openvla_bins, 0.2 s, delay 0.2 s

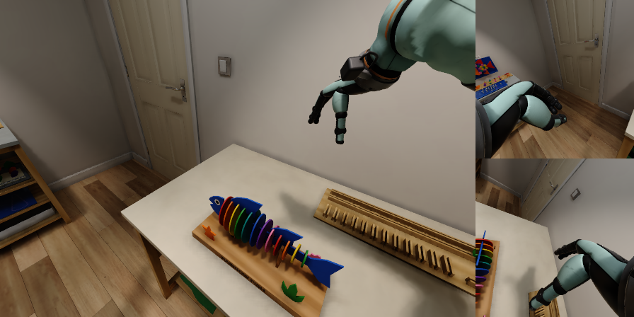R 182 -64 384, -4 84 55, -17 -55 82, 81, tips 13 -11 103, 18 88 105, 3 89 106. L -635 28 419, 39 52 76, 53 54 -65, 10, tips 13 -28 104, 17 -51 105, 3 -51 105. Base. Head -10 21. Camera 1316, 4 -84 -54

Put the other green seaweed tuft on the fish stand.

128 127 129 126 128 128 255 128 128 128 128 128 128 128 128 128 128 129 129 128 128 128 34 128 128 128 128 128 128 128 128 128 128 128 128 128 128
